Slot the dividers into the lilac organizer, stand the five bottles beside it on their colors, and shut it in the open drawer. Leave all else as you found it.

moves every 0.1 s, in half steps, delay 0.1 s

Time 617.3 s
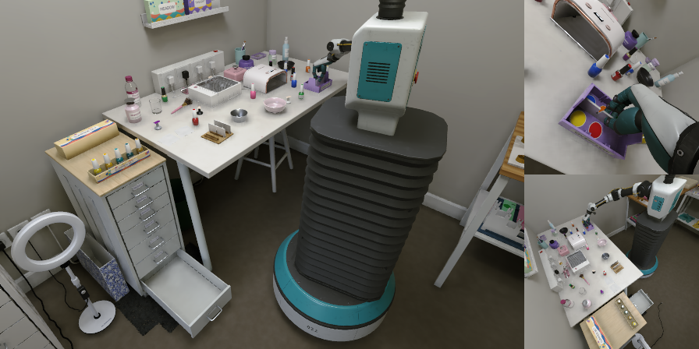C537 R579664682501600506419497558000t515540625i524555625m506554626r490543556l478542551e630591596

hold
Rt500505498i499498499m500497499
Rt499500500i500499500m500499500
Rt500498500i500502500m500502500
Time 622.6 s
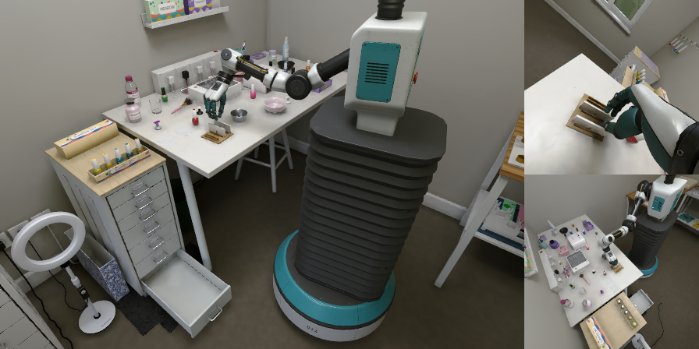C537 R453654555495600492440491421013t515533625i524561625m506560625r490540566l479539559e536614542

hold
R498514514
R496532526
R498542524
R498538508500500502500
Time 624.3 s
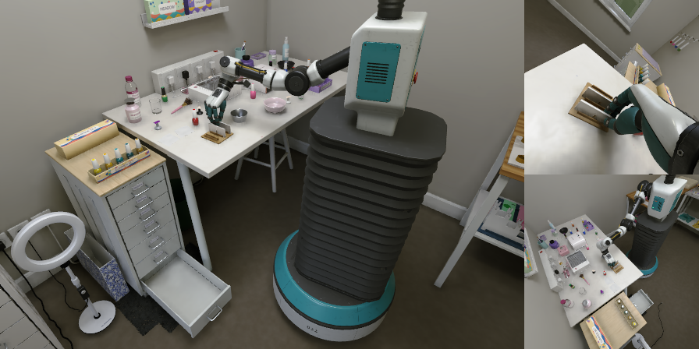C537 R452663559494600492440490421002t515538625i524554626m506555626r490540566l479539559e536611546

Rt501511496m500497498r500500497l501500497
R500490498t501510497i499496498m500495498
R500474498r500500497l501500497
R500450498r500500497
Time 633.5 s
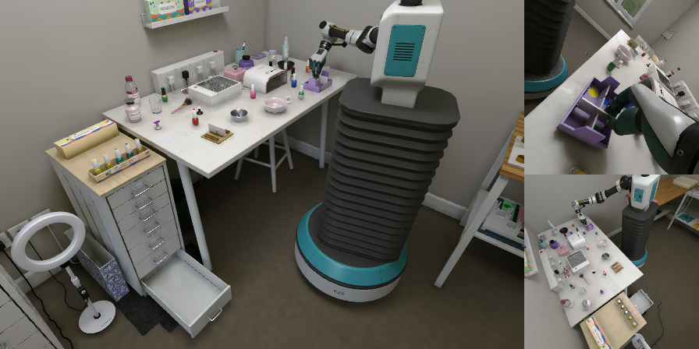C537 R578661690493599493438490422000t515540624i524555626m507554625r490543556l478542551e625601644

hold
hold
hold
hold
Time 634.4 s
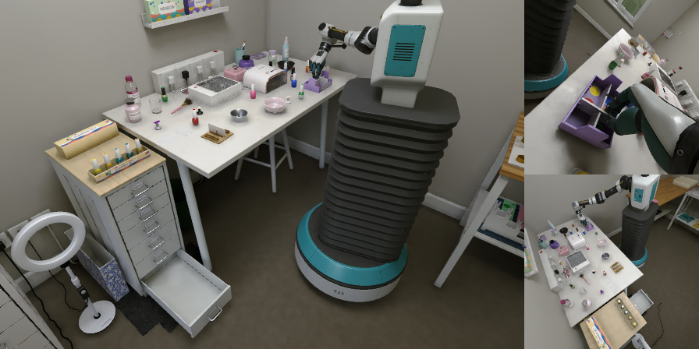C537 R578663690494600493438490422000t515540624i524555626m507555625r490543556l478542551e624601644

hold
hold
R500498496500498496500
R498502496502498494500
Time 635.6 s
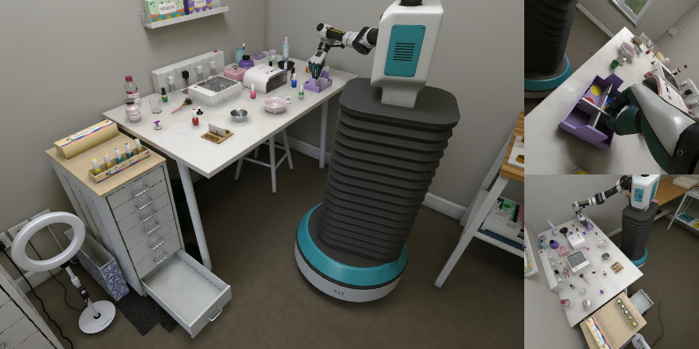C537 R578664690497600493439493421002t515538625i524555626m507555625r490543556l478542551e622601643

Rt500494500i500507500m500507500r500499502l500499501
Rt500495500i500505500m500505500r500498504l501498505
Rm500502500r500499503l500499503
Ri499500500r500499506l501499505
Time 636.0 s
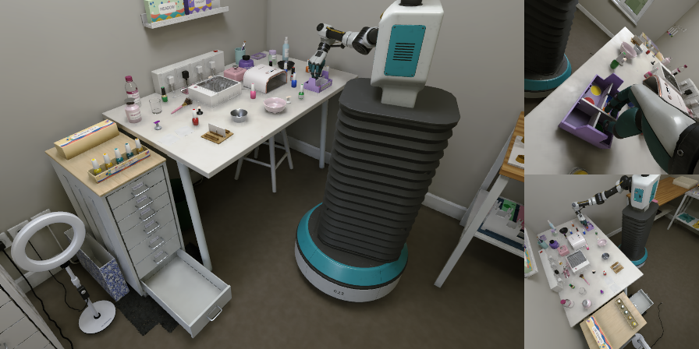C537 R578664690497600493439493421013t515533625i524561626m507561625r490541559l478540554e622601643

R502480496l500499504
R502452496r500499505
R502426494l500499502
R502414494
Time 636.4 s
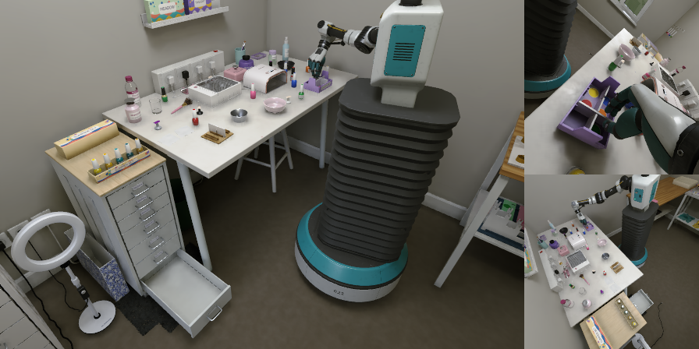C537 R578658691497600493439493421014t515532625i523561626m507561625r490540565l478539558e624601644

R484426482500502502500r500500501
R454450458498504502500
R428474436498506500500
R414488426500508500500
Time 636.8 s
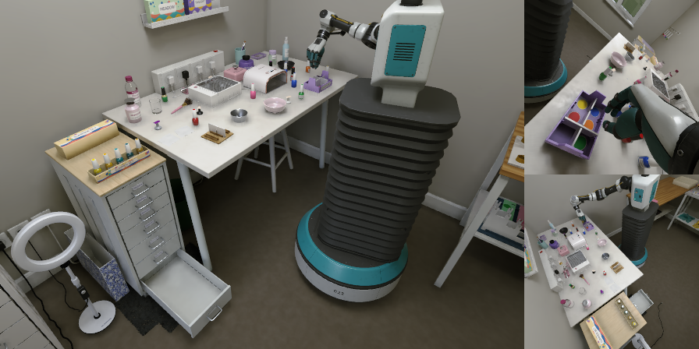C537 R572646685497600493437493422014t515532625i523561626m507561625r490540566l478539559e632597646

R408494424500508502500
R408496424500508502500
R410496426500506502500
R410494426500506502500
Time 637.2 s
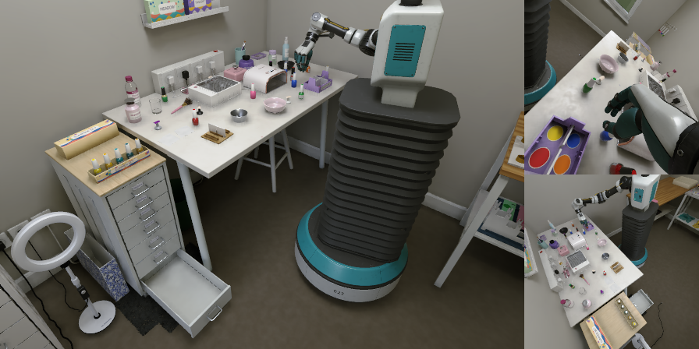C537 R554645670496600494433493426014t515532625i523561626m507561625r490540566l478539559e630603642

R410494426500508502500
R410494426500508502500
R410496424500508502500
R410496424500506502500
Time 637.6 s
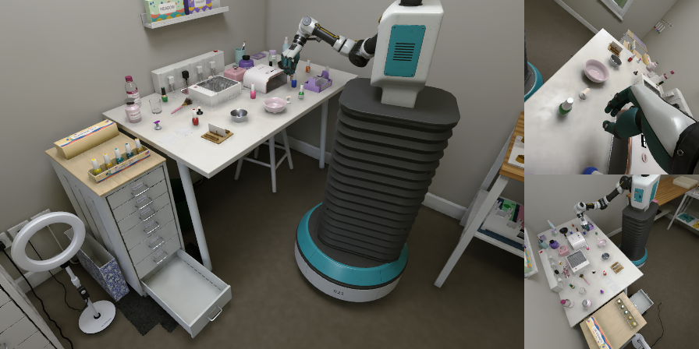C537 R535645656495600493430492429014t515532625i523561626m507561625r490540566l478539559e618614635

R410496426500506502500
R410494426500506502500
R412494426500508500500
R412496424500508500500
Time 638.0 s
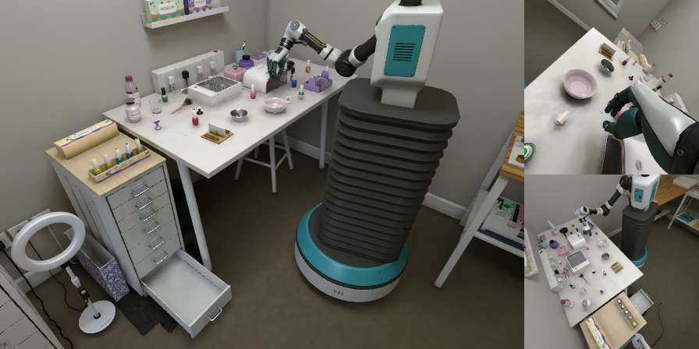C537 R516645641494600493427491433014t515532625i523561626m507561625r490540566l478539559e601621623

R412496426502508502500
R410494424502506502500
R410494424502506502500
R410496426500506502500
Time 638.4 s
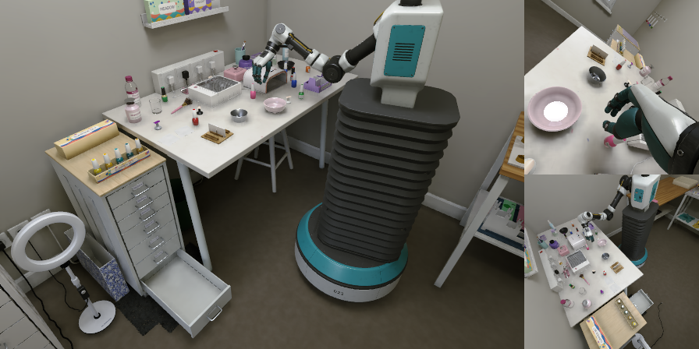C537 R498645626494600494423491436014t515532625i523561626m507561625r490540566l478539559e583623608

R412496426500508502500
R412494428500508502500
R418494432502506502500
R428494440502506502500
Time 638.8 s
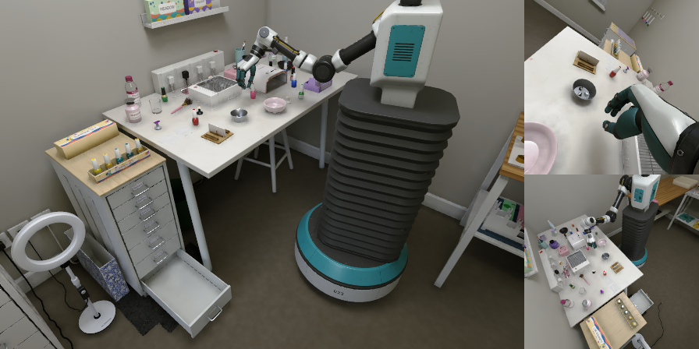C537 R479645611493600494420490440014t515532625i523561626m507561625r490540566l478539559e569618595

R450496456
R478496478
hold
hold
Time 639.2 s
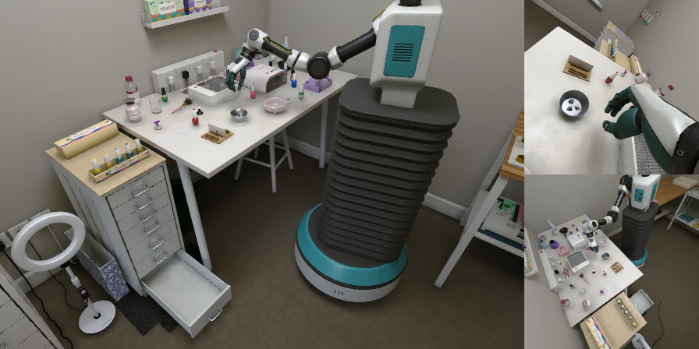C537 R470644604492600494419490442014t515532625i523561626m507561625r490540566l478539559e562612588

hold
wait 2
R500498498
R500500500
hold
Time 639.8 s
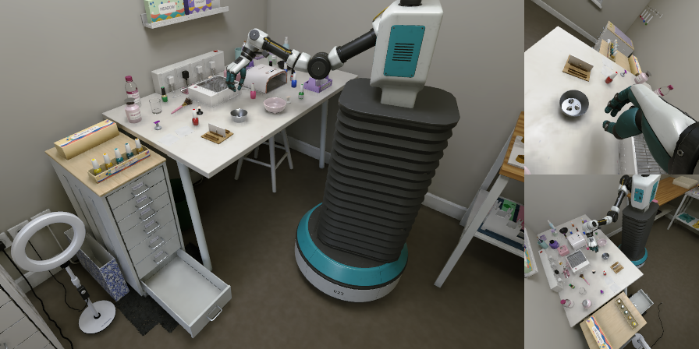C537 R471644604492600494419490442014t515532625i523561626m507561625r490540566l478539559e562612588

hold
hold
B500501504
B502503517
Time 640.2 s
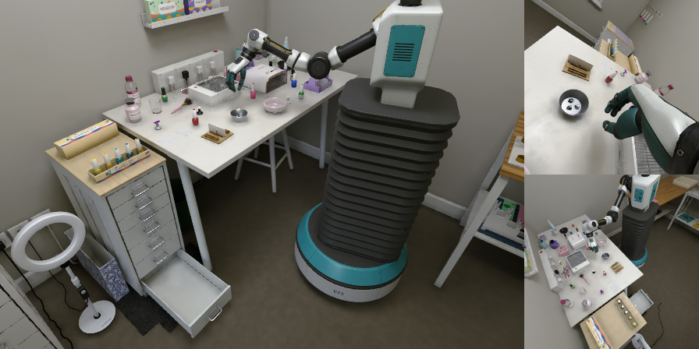C537 R470645605492600494419490442014t515532625i523561626m507561625r490540566l478539559e562612588

B504506535
B505508550
B506510560
B507511564
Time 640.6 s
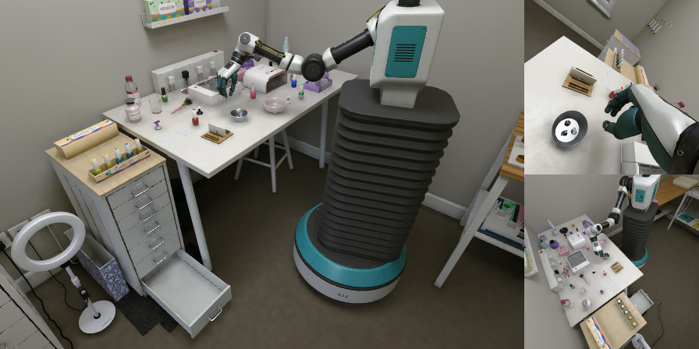C537 R460645585492599493426490433014t515532625i523561626m507561625r490540566l478539559e554612581

B507510561
B505509551
B504506536
B502503519
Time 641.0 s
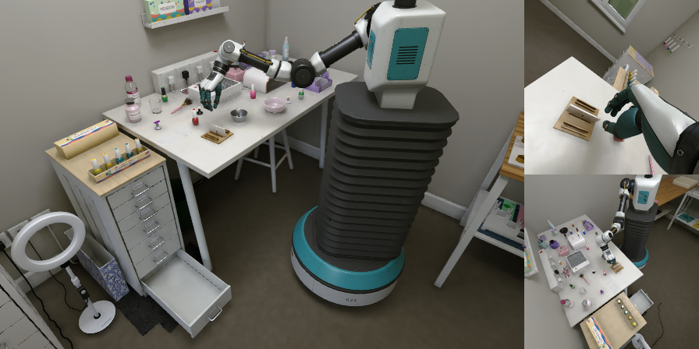C537 R448645555494600493438490422014t515532625i523561626m507561625r490540566l478539559e541612566

hold
hold
hold
hold
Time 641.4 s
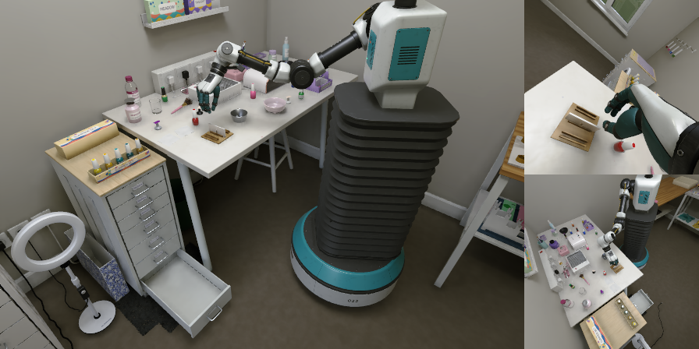C537 R447645552494600492440490421014t515532625i523561626m507561625r490540566l478539559e539612563

hold
hold
hold
hold
R502522498
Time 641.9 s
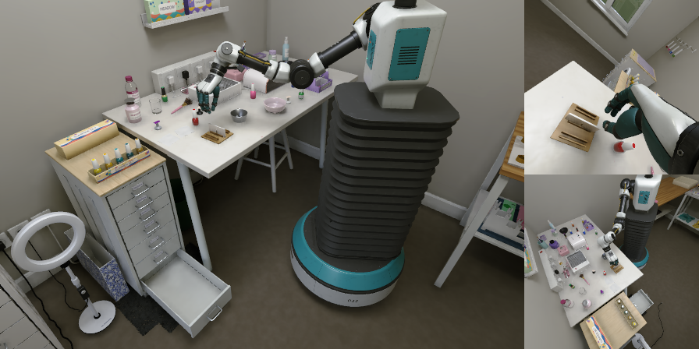C537 R447645552494600492440490421014t515532625i523561626m507561625r490540566l478539559e539612563

R502546498
R504562500
R502558500
R504558500
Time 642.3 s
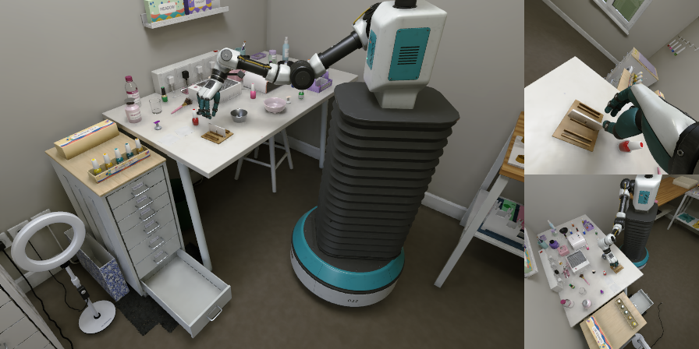C537 R447653552494600492440490421014t515532625i523561626m507561625r490540566l478539559e540613563

R504552498
R502532498
R502510498
hold
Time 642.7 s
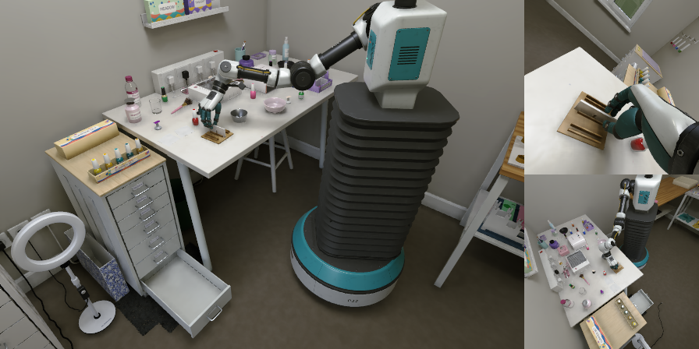C537 R447664552494600492440490421014t515532625i523561626m507561625r490540566l478539559e541614564

R502496498
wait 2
Rt500506500i500494500m500495500
hold
Rt500506500i500494500m500495500
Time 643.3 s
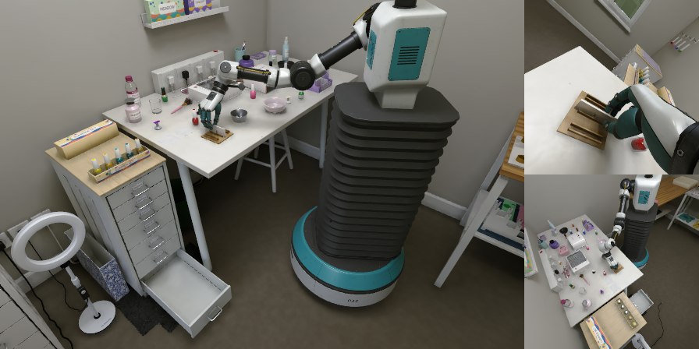C537 R447664552494600492440490421012t515533625i523560626m507560625r490540566l478539559e540613564

Rt500506500i500493500m500495500
R502488498t500506500m500495500
R502472498t500503499i500497499m500499500
R502446498t501508497i499497498m499498498r500500499
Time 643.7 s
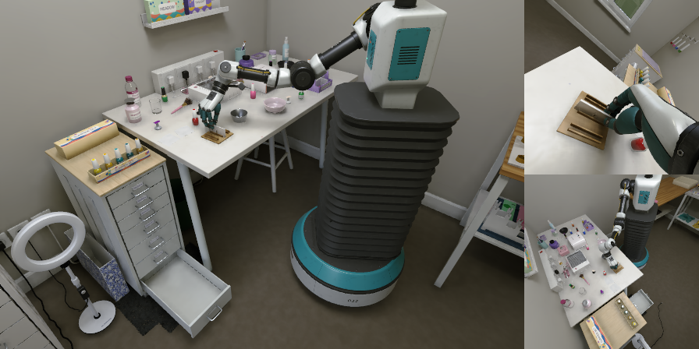C537 R447663552494600492440490421001t515538626i524553627m507555626r490540566l478539559e541613564

R502418498t501512495i498495497m499496497r500500497l501501498
R510400508
R522398528r500500497l501501497
R542424554502498500500t501510497r500500497
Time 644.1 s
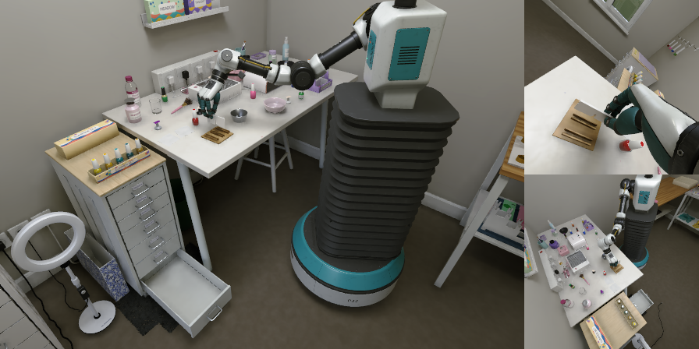C537 R448649552493599492440490421000t515539625i524553626m506555625r490540564l479540557e540613564

R558460578l500500498
R570488594r500500497l500500498
R572496600500496500500
R572498598r500500497l500501498
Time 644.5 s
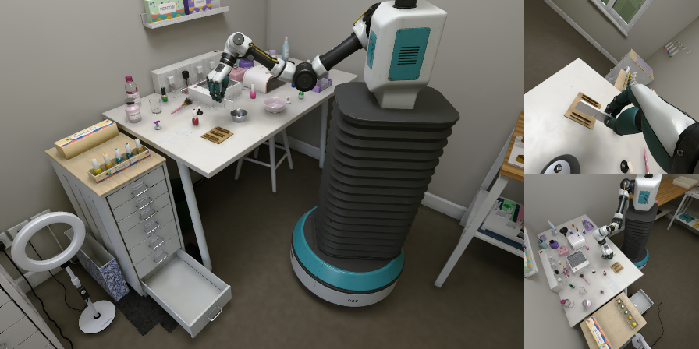C537 R458639567493600493441490420000t515539625i523553625m506555625r491540561l479540555e546619574

R572498598502496502500
R572498596r499501498l500501498
R572498598500496500500
R572498598500496500500
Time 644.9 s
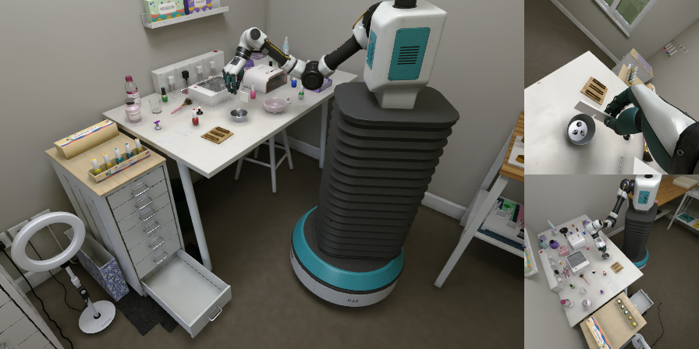C537 R472639587492599494443490419000t515539625i523553625m506555625r490540558l479541553e558624594

R572496598r500501499l500501499
R572496596500498502500
R572496598500496502500
R572496598502496502500r500501499
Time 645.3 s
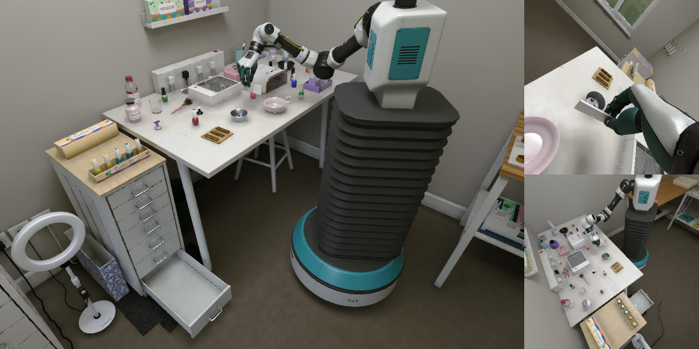C537 R486639608491599494444490417000t515539625i523553625m506555625r490542557l478542551e575619617

R572496598
R572496596500498502500
R572496598500496502500
R572496598
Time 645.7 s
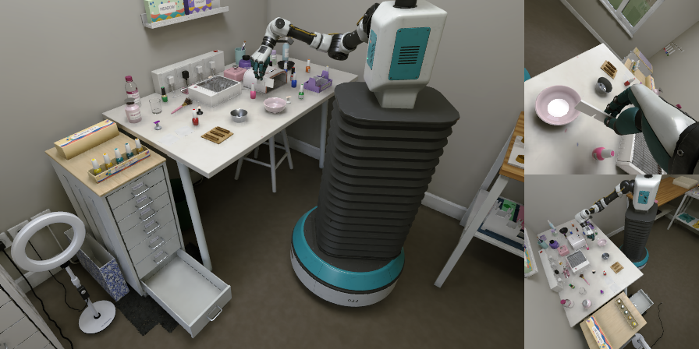C537 R501639628490599495446490416000t515539625i523553625m506555625r490542556l478542551e593604636

R572496598502496500500
R574496598
R572494594500498502500
R566494588500498502500
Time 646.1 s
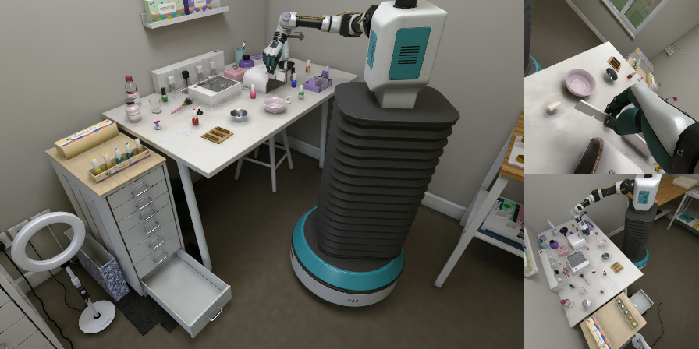C537 R515639648489599495449490415000t515539625i523553625m506555625r490542556l478542551e604583646

R558494576502496502500
R544496552
R524496522
hold
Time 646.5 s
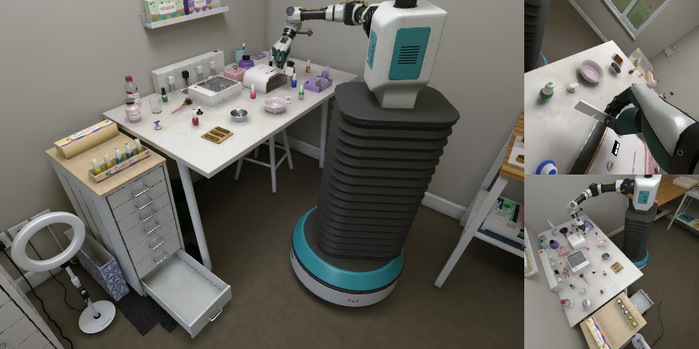C537 R526639665488599496450490414000t515539625i523553625m506555625r490542556l478542551e605572647

hold
hold
hold
hold
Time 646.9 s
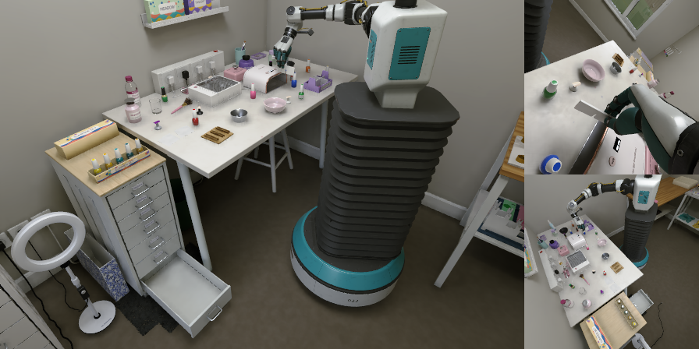C537 R527639665488599496450490414000t515539625i523553625m506555625r490542556l478542551e605572648

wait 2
B498499495
B491498481
R506494496 B483496463
B476495450
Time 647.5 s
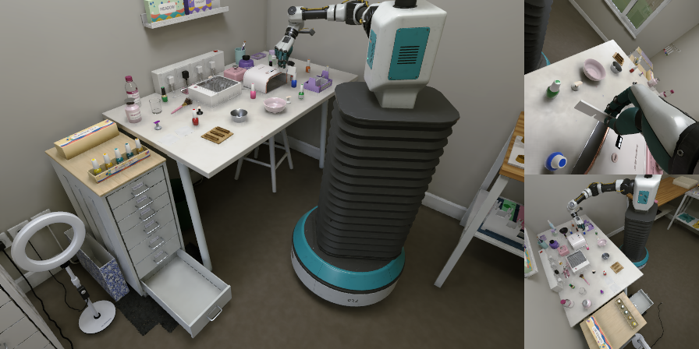C537 R530639667489599496448491415000t515539625i523553625m506555625r490542556l478542551e610572648

B474494445
B476494449
B483496463
B492498483
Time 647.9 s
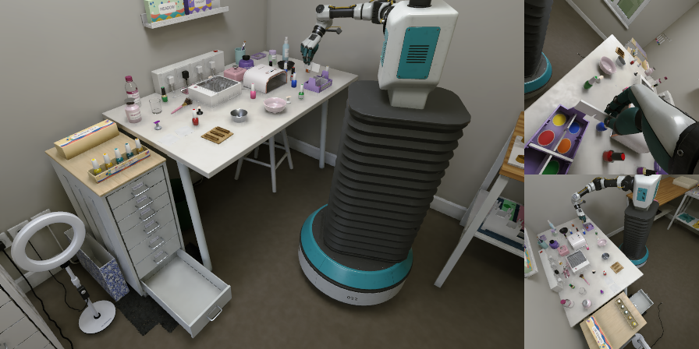C537 R566639679487599498436490424000t515539625i523553625m506555625r490542556l478542551e640571648

hold
hold
hold
hold
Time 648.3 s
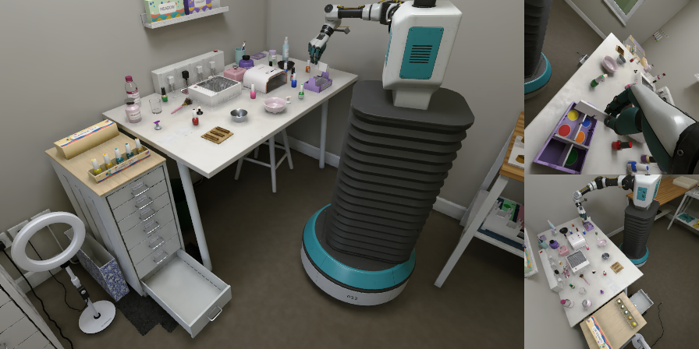C537 R572639680487599498434490426000t515539625i523553625m506555625r490542556l478542551e646572647

hold
hold
hold
hold
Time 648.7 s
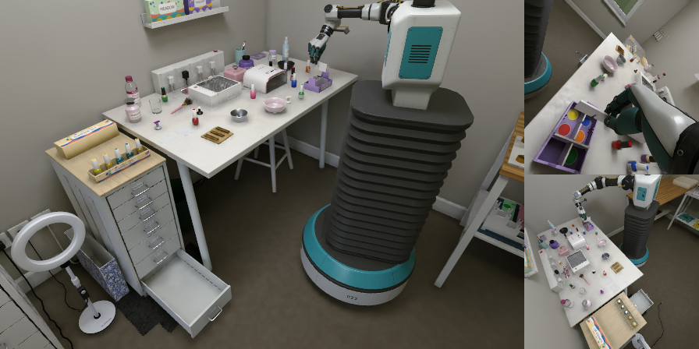C537 R572639681487599498434490426000t515539625i523553625m506555625r490542556l478542551e645572647

R500520496502502498500
R498542496504502498500
R498554494504502498500
R498546496504504498500
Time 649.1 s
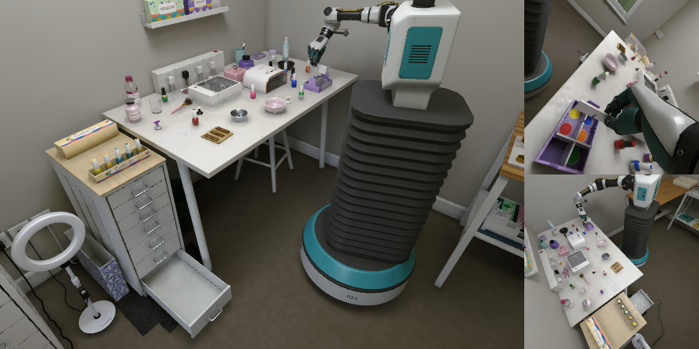C537 R572642681488599499433491426000t515539625i523553625m506555625r490542556l478542551e645576647

R498528496
hold
hold
hold
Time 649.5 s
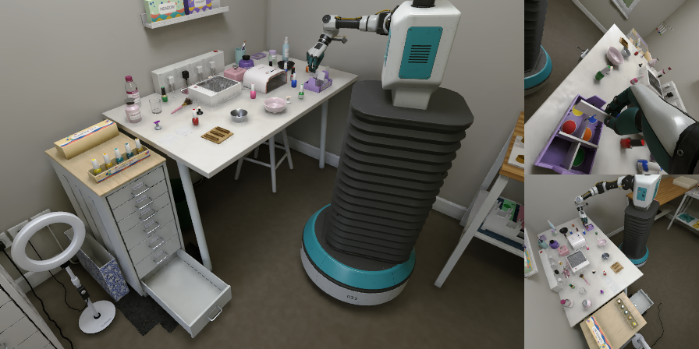C537 R571650681489599501432493427000t515539625i523553625m506555625r490542556l478542551e645583645

hold
Rt502511497i499496499r500501500
R504496500
hold
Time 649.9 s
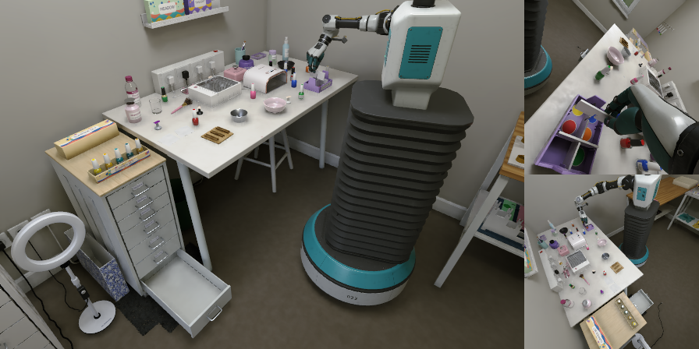C537 R571650681489599501432493427000t515540625i524554626m506555625r490543556l478542551e645583646

Rt501510497i499494498
hold
hold
R502498496500494498500
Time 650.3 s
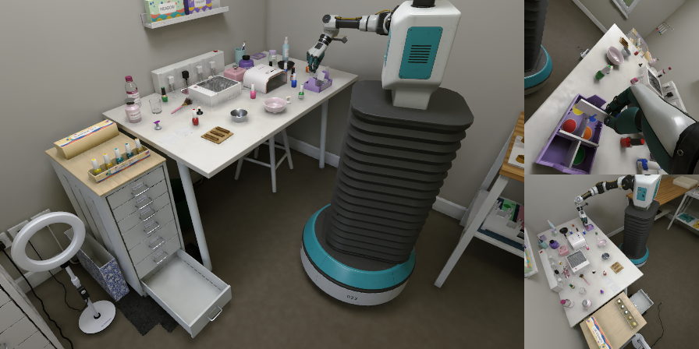C537 R572650681489599501432493427000t515540625i524554626m506555625r490543556l478542551e645583645

R500502496500488496500
R498508496
R500512496
R502514496
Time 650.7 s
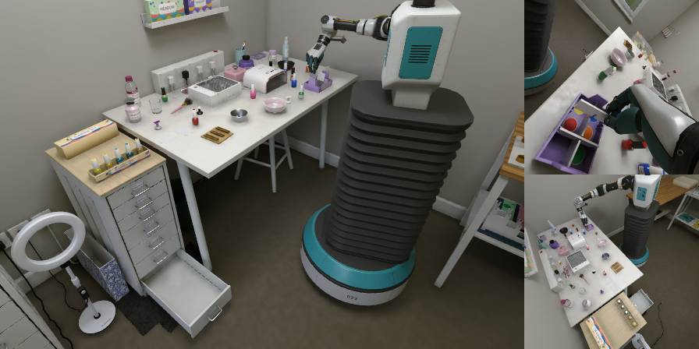C537 R571652681491600500436494424000t515540625i524554626m506555625r490543556l478542551e642588644

R502514498
R500512498
R500510498
R502504496
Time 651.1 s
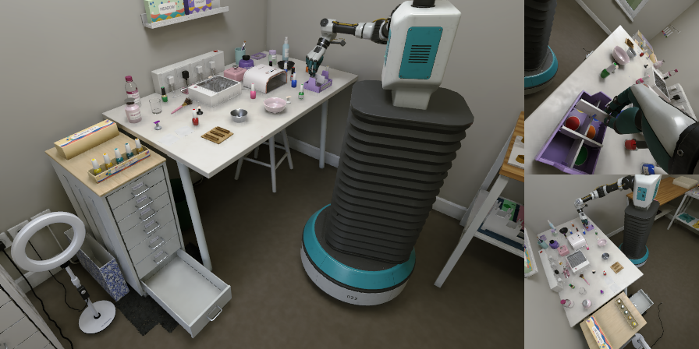C537 R571655681491600500436494424000t515540625i524554626m506555625r490543556l478542551e640592644

R504502494
R504502498498500496500
R500504500494500492500
R496506500492500490500
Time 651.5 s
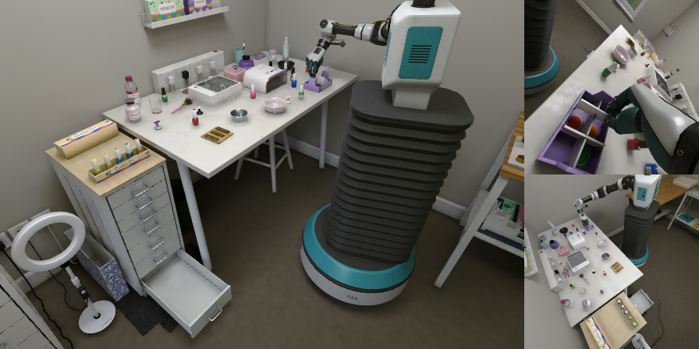C537 R572657681493600499436495424000t515540625i524554626m506555625r490543556l478542551e640593643

R496508498492500490500
R498516498
R500524496
R500526496
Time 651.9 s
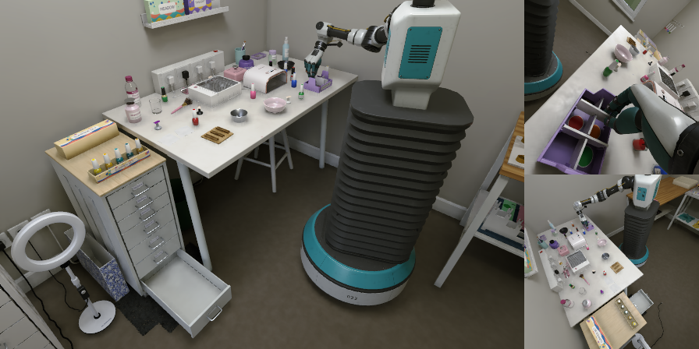C537 R571660681498600495435494424000t515540625i524554626m506555625r490543556l478542551e631599641

R502522496
R502512496
hold
hold
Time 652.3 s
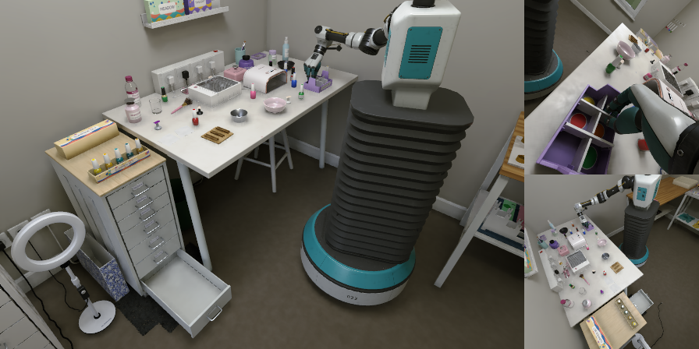C537 R571664681498600495435495424000t515540625i524554626m506555625r490543556l478542551e628602640

Rt501508497i499495498m500497498
Rt500503499i500498499m500499499
Rt500499500i500501500m500501500
Rt500497500i500503500m500503500
Rt500495500i499505500m500505500
Rt500487499i500513500m500513500r500498503l501498502
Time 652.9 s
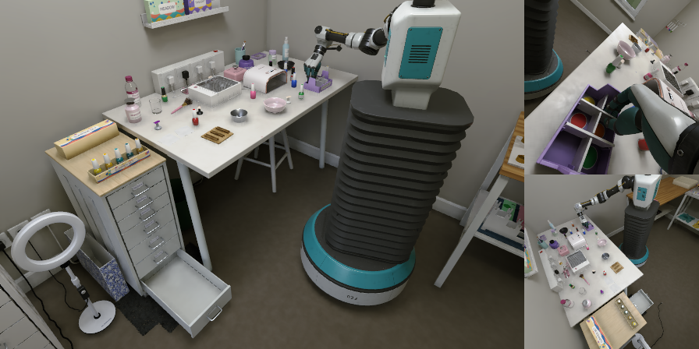C537 R571665681498600495435495424004t515537625i524556626m506557625r490543556l478542551e628602640

Rt500490500i500510500m500508501r500497504l500499503
R500494496500500500500r500499505l501498505
Rt500499500i500501499r500499503l500499503
hold
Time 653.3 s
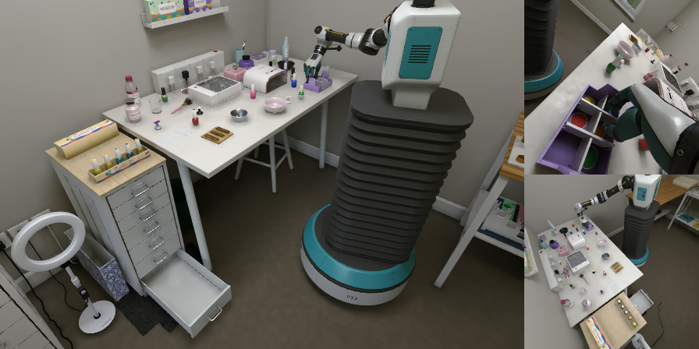C537 R571665681498600495435495424024t515527625i524566626m506566626r490541561l479540555e628602640

Rr500500502l500500502
Rr500500502
hold
R502494498r500500502l500500502
R502490498r500500502
R502464496r500500502
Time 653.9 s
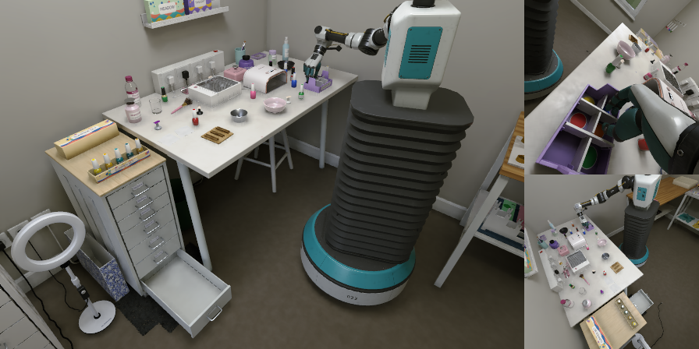C537 R571664682498600495435495424023t515528625i524566625m506566626r490540564l478540558e628602640

R502436496
R502418496r500500501l501499501
R496418492
R468436472500506500500
